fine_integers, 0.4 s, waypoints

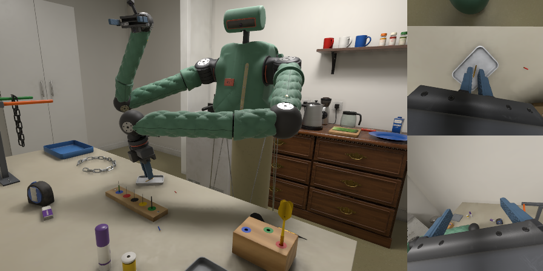R 676 -255 1421, 89 42 -17, 42 -91 -7, 110. L 781 -46 851, -23 8 -97, 30 95 0, 13. Camera 1362 573 1210, -81 -53 -24, -55 84 2
67605,-25474,142061,-21386,-4095,-17810,11000,78114,-4571,85057,-4427,-28664,-612,1313

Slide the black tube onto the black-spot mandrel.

67592,-25465,142068,-21385,-4107,-17820,11000,78116,-4567,85424,-4431,-28667,-600,1313
